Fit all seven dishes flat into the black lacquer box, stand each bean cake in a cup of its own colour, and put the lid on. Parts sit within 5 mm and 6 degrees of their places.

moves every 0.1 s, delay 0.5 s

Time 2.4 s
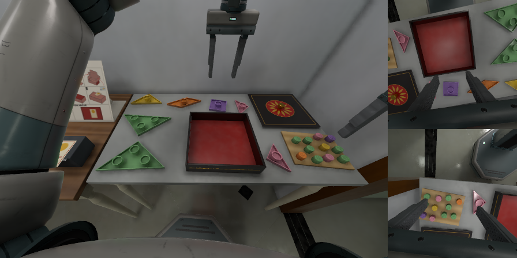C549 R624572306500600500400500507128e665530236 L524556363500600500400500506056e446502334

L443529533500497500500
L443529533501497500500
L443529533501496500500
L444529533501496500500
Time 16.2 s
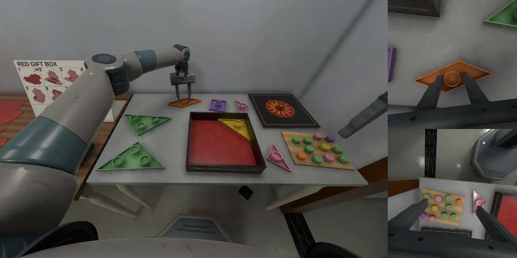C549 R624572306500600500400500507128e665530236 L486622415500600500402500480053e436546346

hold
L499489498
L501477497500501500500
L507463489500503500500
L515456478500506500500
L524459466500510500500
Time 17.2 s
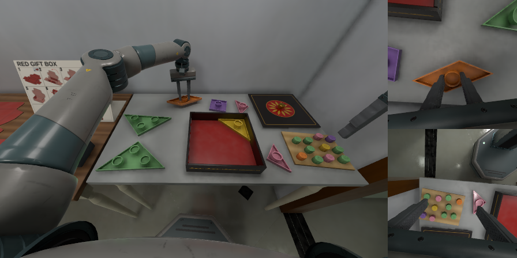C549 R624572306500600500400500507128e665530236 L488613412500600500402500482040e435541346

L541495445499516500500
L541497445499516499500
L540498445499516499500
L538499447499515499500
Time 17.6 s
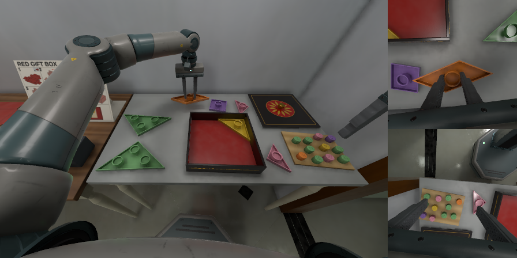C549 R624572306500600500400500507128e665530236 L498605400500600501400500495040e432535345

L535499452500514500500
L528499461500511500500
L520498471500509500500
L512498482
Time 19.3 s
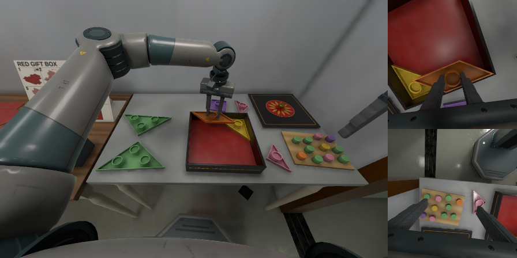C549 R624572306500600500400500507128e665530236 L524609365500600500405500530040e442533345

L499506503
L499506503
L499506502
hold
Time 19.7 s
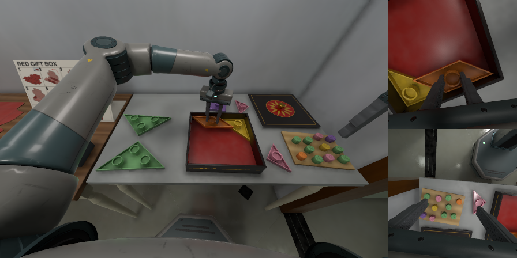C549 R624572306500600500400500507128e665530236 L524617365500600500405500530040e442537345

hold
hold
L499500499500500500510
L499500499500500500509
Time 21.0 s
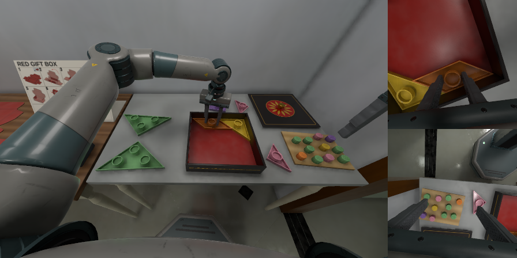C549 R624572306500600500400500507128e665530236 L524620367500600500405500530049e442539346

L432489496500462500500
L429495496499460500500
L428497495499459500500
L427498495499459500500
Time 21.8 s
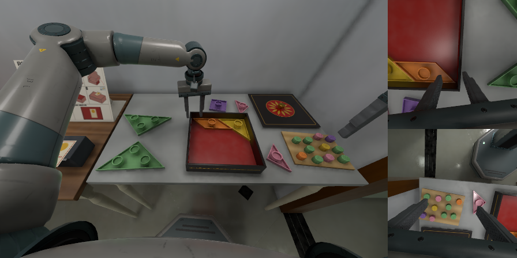C549 R624572306500600500400500507128e665530236 L496607366500600500403500475053e412528340

L428501495500460501500e447504467
L429504496499460500500e450506466
L433508496500462500500e454508466
L440512496500466500500
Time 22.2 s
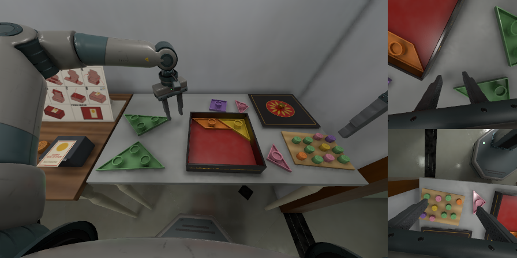C549 R624572306500600500400500507128e665530236 L475607365501600500421501439053e396527334

L454516496500475500500
L469518497500483500500
L483514498
L492508499500496501500
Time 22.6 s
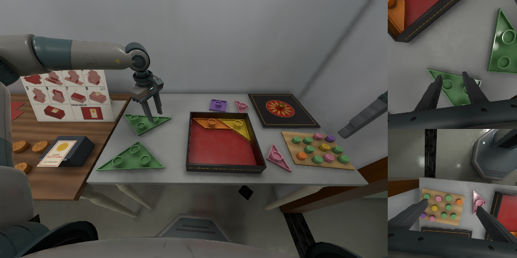C549 R624572306500600500400500507128e665531236 L453607364500600500455500411053e378527323

hold
hold
hold
L498508499
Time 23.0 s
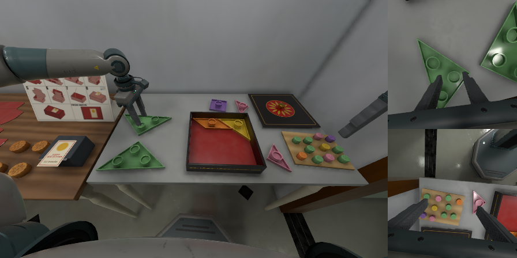C549 R624572306500600500400500507128e666530236 L436612363501600500487500401053e366531314

L496516499
L496522499
L497522499
L499516499
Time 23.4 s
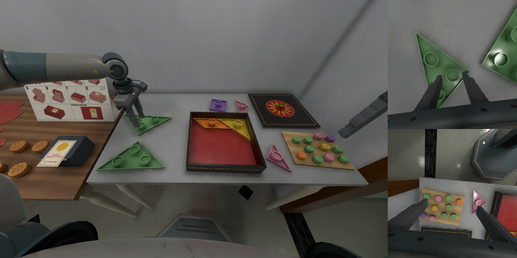C549 R624572306500600500400500507128e665530236 L434614363500600500489500401053e366532314

hold
hold
L500500499500500500472
hold
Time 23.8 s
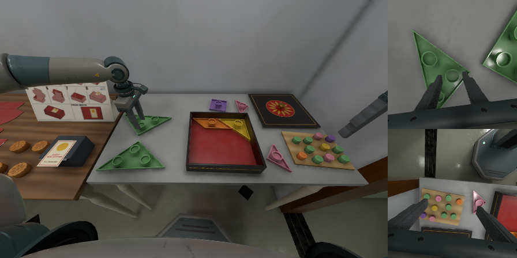C549 R624572306500600500400500507128e665530236 L434618363500600500489500401053e366534314

hold
hold
hold
hold
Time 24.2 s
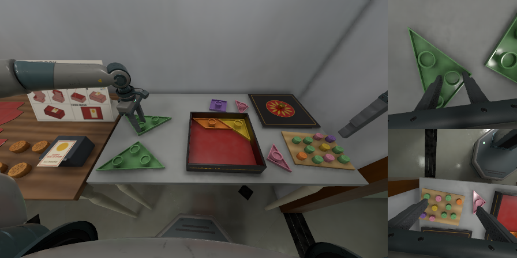C549 R624572306500600500400500507128e665530236 L434622363500600500489500401053e366536315

L500488499
L503476498500498500500e501488499
L513462496500493500500e508479503
L526454492501486500500e514473507
L542457489501477500500e524472515
L553466486501471500500e532474521
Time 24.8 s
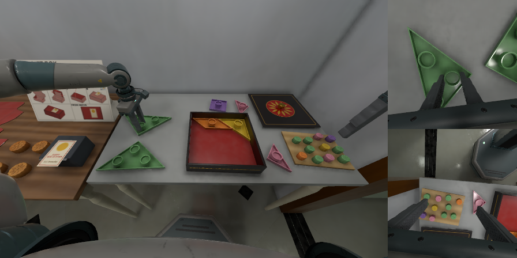C549 R624572306500600500400500507128e665530236 L434622363500600500489500401040e366536315

L562477483500467499500e540477526
L565485482500464499500e544479527
L567491481500463499500e550481528
L567495481501463500500e553483528
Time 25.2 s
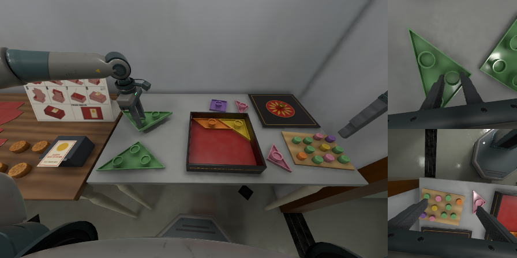C549 R624572306500600500400500507128e666530236 L439611361500600500499500400040e368531315

L567497481501463500500e557484527
L567498481501463500500e560485525
L567498481501462500500e562485522
L568498481501462499500e565485519
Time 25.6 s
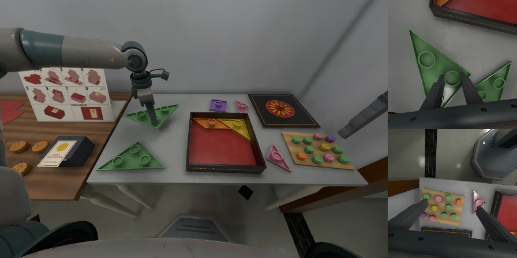C549 R624572306500600500400500507128e665530236 L458604356500600499536500407040e379523322

L567498482501462499500e567484515
L567498482501463499500
L563498482500465500500
L557498483500468500500
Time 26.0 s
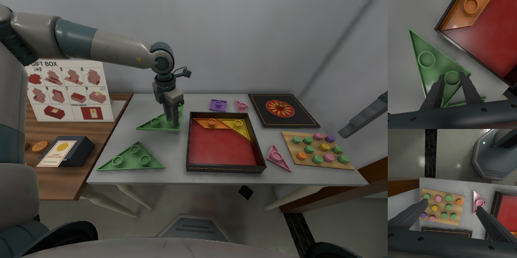C549 R624572306500600500400500507128e665530236 L480604350499600500571500429040e397517331

L546498486500474500500
L533498490501481500500
L519498494501489500500
hold
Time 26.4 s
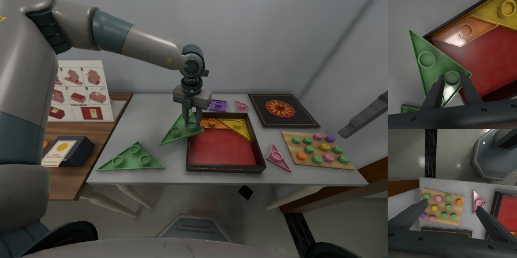C549 R624572306500600500400500507128e665530236 L502603345500600500594500465040e418512337

hold
hold
hold
L499506499
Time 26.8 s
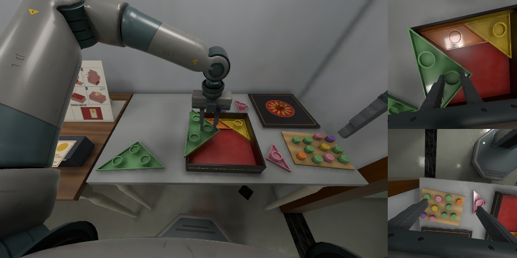C549 R624572306500600500400500507128e665530236 L517603340500600500600500494040e436509338

L499514499
L499523499
R499499499 L498527499
L498526498
L499521498
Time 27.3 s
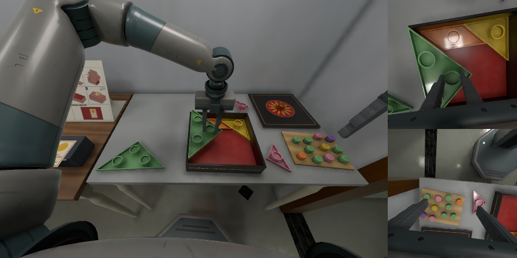C549 R624572306500600500400500507128e665530236 L518604340500600500600500495040e437509338

L499516498
L498512499
L498509500
L497507501
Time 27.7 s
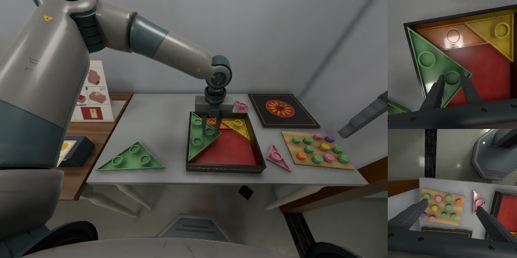C549 R624572306500600500400500507128e665530236 L518611340500600500600500495040e439513340

L498506501
L498505500
L498503499
L498501499
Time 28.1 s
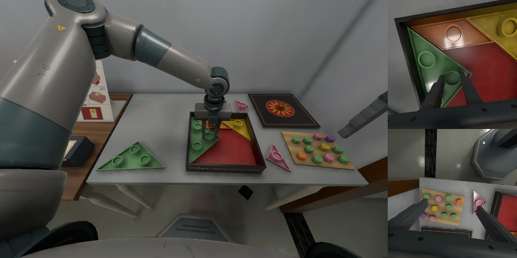C549 R624572306500600500400500507128e665530236 L518617340500600500600500495040e439517341

hold
hold
L499500499500499500510
L499500499500499500509
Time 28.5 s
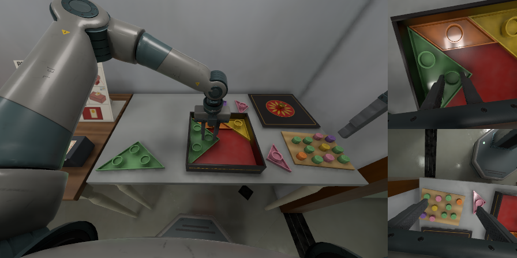C549 R624572306500600500400500507128e665530236 L518619341500600500600500495040e439518341

hold
hold
L498494499500501500500
L497483499500502500500e498488496
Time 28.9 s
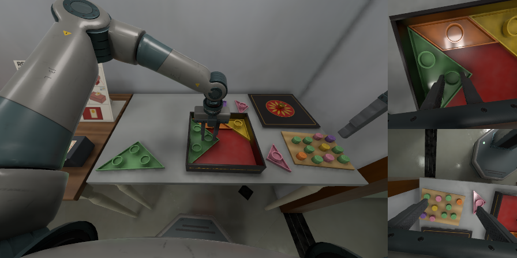C549 R624572306500600500400500507128e665530236 L518620341500600500600500495046e439518341

L490470498500505500500
L480459496500510500500
L466459493500517500504
L453465492500525500500
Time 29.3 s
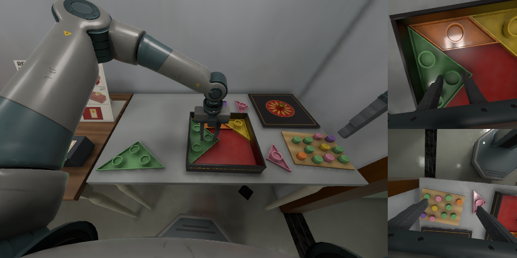C549 R624572306500600500400500507128e665530236 L518620341500600500600500496049e440518342

L442477490500530500500
L436487489500533500500
L433494488500535500500
L432497488500535500500e432508480
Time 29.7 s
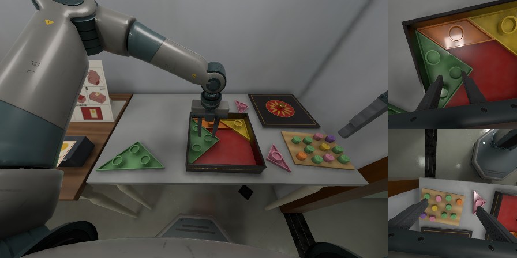C549 R624572306500600500400500507128e665530236 L514611340500600500599500489049e436513340

L432499488499535501500
L432499487499535501500
L431500487499536501500
L432501487500536500500e433517464
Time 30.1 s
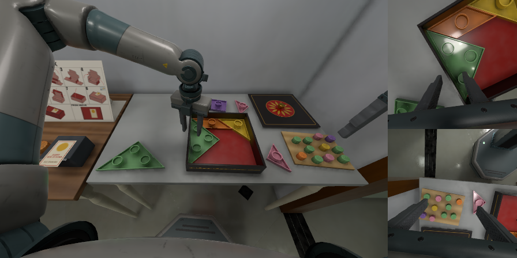C549 R624572306500600500400500507128e665530236 L493604337500600501588500453053e412511334

L431502487500536501500
L432505487500535501500
L436510488500534501500
L442517489500531501500
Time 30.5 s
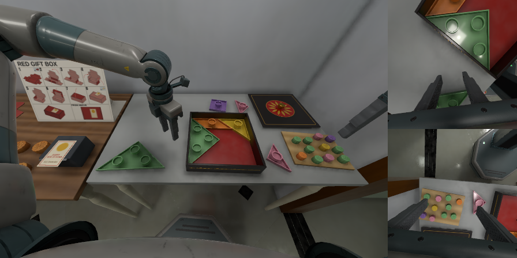C549 R624572306500600500400500507128e665530236 L472603333501600500563500422053e389515326

L453522491500525501500e462525467
L468525494500517501500e476520479
L482521497
L492513498
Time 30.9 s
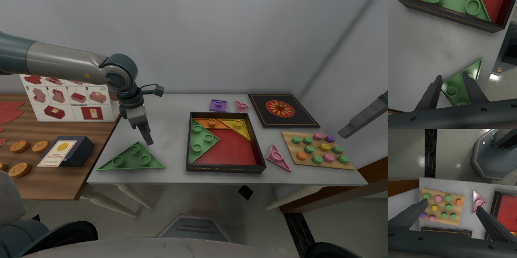C549 R624572306500600500400500507128e665531236 L450605330501600500528500404053e368522313

hold
L498501499500501500500
hold
hold
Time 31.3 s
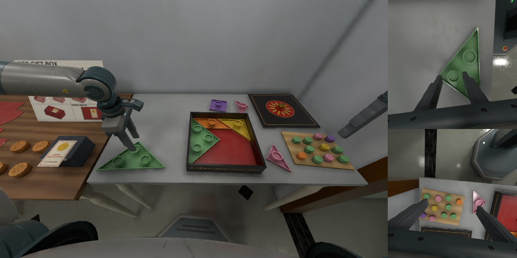C549 R624572306500600500400500507128e666531237 L438612328500600500505500400053e358529304

hold
L498508498
L497516497
L497522496
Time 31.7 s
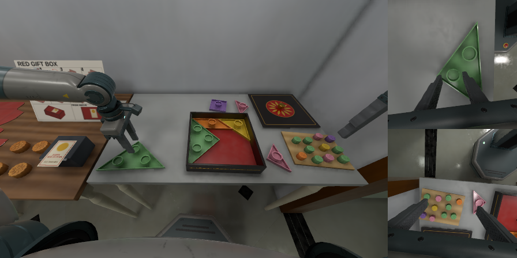C549 R624572306500600500400500507128e665530237 L437614328500600500504500400053e357530303

L498523497
L499516498
L499509499
hold
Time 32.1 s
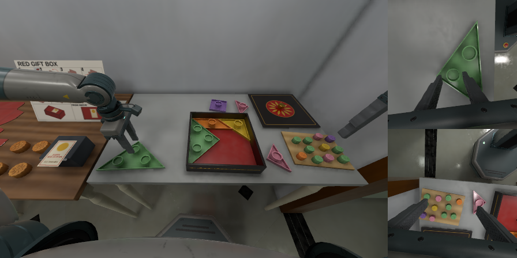C549 R624572306500600500400500507128e665530237 L437616328500600500504500400053e357531304

L499500499500500500472
hold
hold
hold
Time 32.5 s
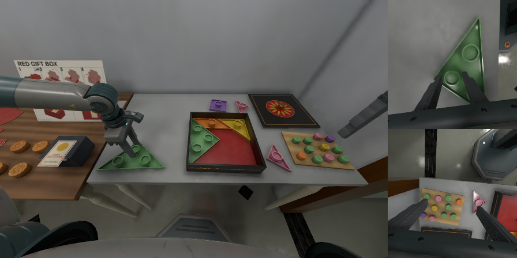C549 R624572306500600500400500507128e666530236 L436622327500600500504500400053e357534304

hold
hold
L501487499
L504475499e503485500
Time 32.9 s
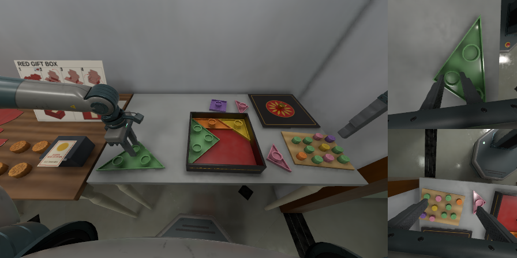C549 R624572306500600500400500507128e665530236 L436622327500600500504500400040e357535304

L516460500e511473507
L530453499500501500500
L547457499
L560467499500502500500
L567479499e563473548
L571487499e567475547
L572493498500502499500e571480544
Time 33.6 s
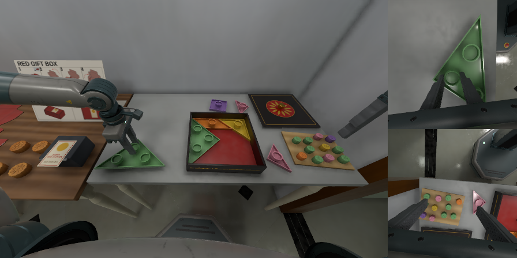C549 R624572306500600500400500507128e666530236 L438616327500600500504500400040e358531304

L573496498e574486541
L573497498500502499500e575489536
L573498498499502499500e576494532
L573499498499502499500e576496527
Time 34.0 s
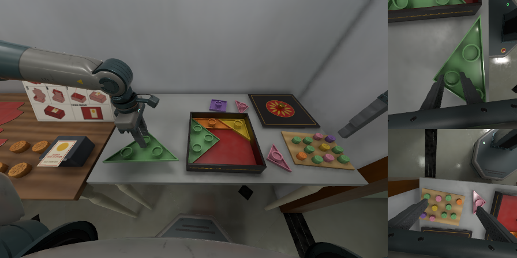C549 R624572306500600500400500507128e665530236 L457604327499600500502501400040e378518320

L573499498499502499500e576498522
L573499499500502499500e575499517
L573498499500502499500e574501513
L572498499500502499500e572503509
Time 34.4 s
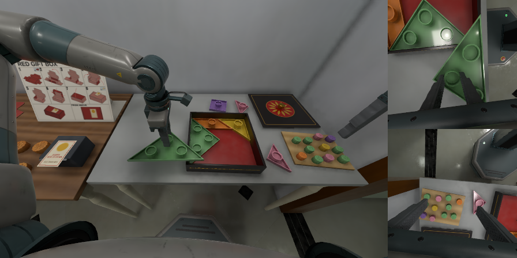C549 R624572306500600500400500507128e665530236 L481603327499600501500501400040e403514332

L569498499500502499500e568505506
L558499499e557506503
L544499499e542506501
L526498499500501499500e526504500
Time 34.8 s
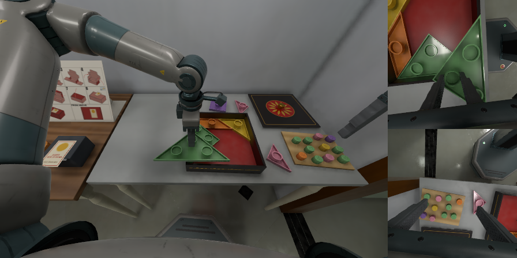C549 R624572306500600500400500507128e665530236 L505603327499600500498500400040e427513339

hold
hold
hold
hold
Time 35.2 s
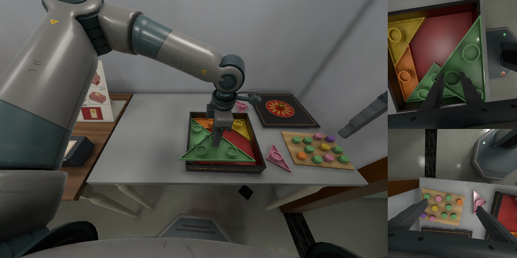C549 R624572306500600500400500507128e665530236 L526604326499600500496500400040e447514340

hold
L499506499
L499515499
L499524499
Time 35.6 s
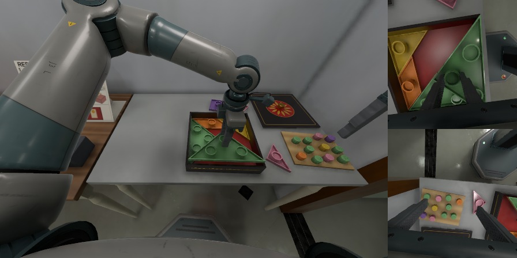C549 R624572306500600500400500507128e665530236 L531604326500600500496500400040e450514340

L499528500
L499526499
L499522499
L498516498
L498512498
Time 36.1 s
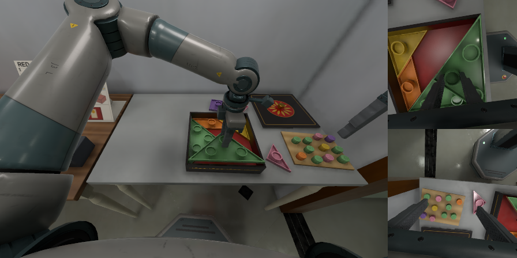C549 R624572306500600500400500507128e665530236 L531607326500600500496500400040e450517341

L498509498
L497507497
L497506498
L498505498
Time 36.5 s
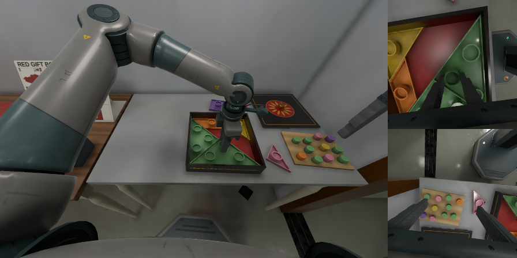C549 R624572306500600500400500507128e665530236 L531615326500600500496500400040e451521342

hold
L499501498
hold
hold
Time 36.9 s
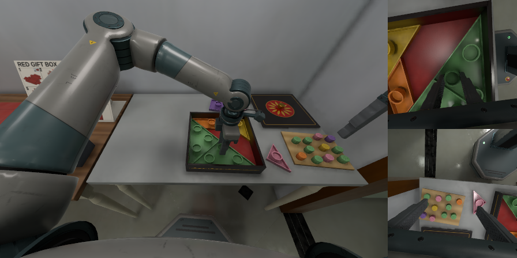C549 R624572306500600500400500507128e665530236 L531619326500600500496500400040e452524342

hold
R500497501
R501495505500501499500
R503492511501502498500
